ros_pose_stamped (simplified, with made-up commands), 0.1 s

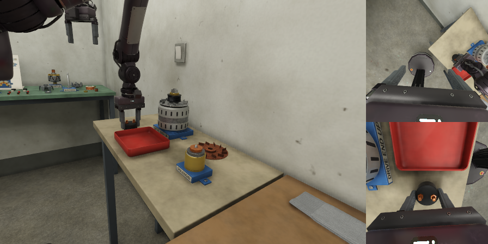R 399 -312 28, 0 1 -100, -81 59 0, 55. L 437 -80 352, 0 0 -100, 0 -100 0, 110. Base. Camera -276 -701 291, 93 22 -30, 25 -97 6
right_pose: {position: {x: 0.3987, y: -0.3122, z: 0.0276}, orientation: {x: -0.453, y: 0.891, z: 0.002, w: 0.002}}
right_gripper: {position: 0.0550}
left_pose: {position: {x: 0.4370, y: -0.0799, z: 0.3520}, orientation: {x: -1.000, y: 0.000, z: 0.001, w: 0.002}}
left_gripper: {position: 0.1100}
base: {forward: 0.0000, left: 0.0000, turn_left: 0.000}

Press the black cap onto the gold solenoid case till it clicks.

right_pose: {position: {x: 0.3973, y: -0.3164, z: 0.0495}, orientation: {x: -0.406, y: 0.914, z: 0.003, w: 0.002}}
right_gripper: {position: 0.0452}
left_pose: {position: {x: 0.4367, y: -0.0799, z: 0.3521}, orientation: {x: -1.000, y: 0.000, z: 0.001, w: 0.001}}
